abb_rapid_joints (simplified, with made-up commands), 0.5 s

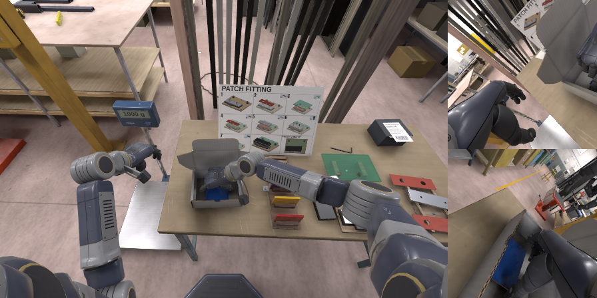R joints 24 50 -96 68 79 -40 -58, 466 31 844, 17 1 -99, -3 100 0, 72, tips 15 -13 123, 16 106 124, 6 44 74, -10 40 66, -21 40 59. L joints 41 9 -25 106 25 -75 -32, 488 250 977, 14 0 -99, -94 31 -13, 59, tips 15 -10 124, 24 -84 126, 6 -84 125, -10 -40 66, -21 -39 60. Torso joints 706. Base. Head 0 52. Camera 109 1 1560, 61 0 -79, 0 -100 0
T_ROB_R: MoveAbsJ [24.0,49.7,-95.7,68.0,79.0,-39.5,-58.3], v10, fine, tool0;
T_ROB_R: g_MoveTo 72.3;
T_ROB_R: Set_thumb [15.1,-12.6,122.9];
T_ROB_R: Set_index [15.5,105.9,123.6];
T_ROB_R: Set_middle [6.0,43.5,74.0];
T_ROB_R: Set_ring [-9.7,40.4,65.8];
T_ROB_R: Set_little [-21.2,39.5,59.0];
T_ROB_L: MoveAbsJ [40.9,9.0,-25.3,106.2,25.2,-74.6,-31.5], v10, fine, tool0;
T_ROB_L: g_MoveTo 59.5;
T_ROB_L: Set_thumb [15.1,-9.5,124.3];
T_ROB_L: Set_index [23.6,-84.1,125.6];
T_ROB_L: Set_middle [5.8,-83.8,125.3];
T_ROB_L: Set_ring [-10.1,-40.4,66.2];
T_ROB_L: Set_little [-21.4,-39.3,59.6];
Set_torso [705.7];
Set_base [0.0,0.0,0.0];
Set_head [0.0,52.0];

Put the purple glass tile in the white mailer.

T_ROB_R: MoveAbsJ [33.9,57.7,-96.9,87.1,74.4,-47.0,-45.1], v200, fine, tool0;
T_ROB_R: g_MoveTo 72.2;
T_ROB_R: Set_thumb [15.4,-12.6,122.4];
T_ROB_R: Set_index [15.0,106.6,123.0];
T_ROB_R: Set_middle [6.0,43.6,74.1];
T_ROB_R: Set_ring [-9.8,40.1,65.8];
T_ROB_R: Set_little [-21.3,38.7,59.7];
T_ROB_L: MoveAbsJ [40.9,9.1,-25.3,106.4,25.2,-74.7,-31.4], v10, fine, tool0;
T_ROB_L: Set_thumb [15.2,-9.3,124.3];
T_ROB_L: Set_index [23.7,-83.6,125.6];
T_ROB_L: Set_middle [5.8,-84.0,125.3];
T_ROB_L: Set_ring [-10.2,-40.5,65.9];
T_ROB_L: Set_little [-21.0,-39.3,58.9];
